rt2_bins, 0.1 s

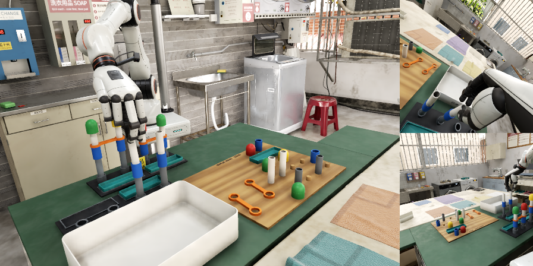R 662 -249 1050, 5 -1 -100, 100 8 5, 19, tips 21 43 177, 34 83 178, 9 84 179, -14 61 80, -31 59 72. Base. Camera 1417 -451 1317, -82 46 -34, 50 86 -6

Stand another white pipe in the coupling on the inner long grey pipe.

0 128 128 134 128 128 128 176 128 124 128 128 133 128 128 133 128 128 128 129 128 127 130 128 128 128
